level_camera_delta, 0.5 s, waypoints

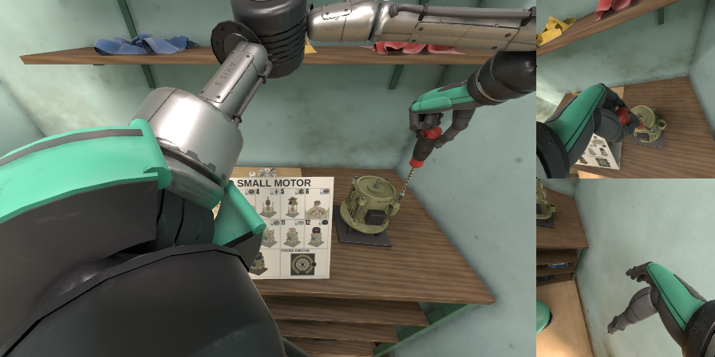R 420 106 -261, 0 100 0, 76 0 66, 96, tips 15 -12 123, 21 106 124, 4 106 125, -13 107 122, -28 104 102. L 342 192 372, 24 96 13, 37 3 -93, 14, tips 14 -26 124, 15 -66 125, 7 -45 63, -10 -43 56, -22 -42 51. Base. Head 57 39. Camera 587, 0 63 77, 100 1 0

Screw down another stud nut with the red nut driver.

R499500500 L500500499500497500486t504463484i507537482m500500500r500500501l501501501 B500500500 E500500
